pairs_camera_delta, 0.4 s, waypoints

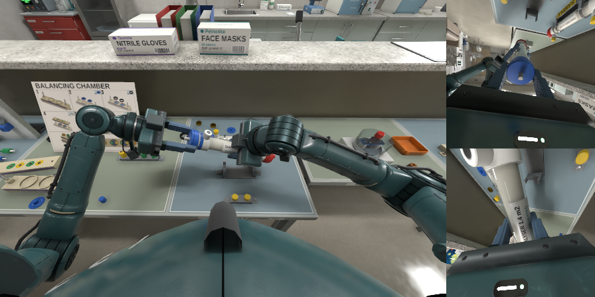R 30 0 498, -41 11 91, -12 98 -18, 39. L -86 -24 439, 90 18 40, -10 -80 59, 53. Base. Head 0 48. Camera 573, 0 -67 -74

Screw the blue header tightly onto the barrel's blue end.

R: position x=+0 y=-1 z=-1 rotation rx=-0.2 ry=-0.2 rz=+0.7 grip=-10 | L: position x=+0 y=+0 z=+0 rotation rx=+49.1 ry=+9.5 rz=+21.8 grip=-5 | base forward=+0 left=+0 turn_left=+0.0 | head pan=-0.1 tilt=+0.0
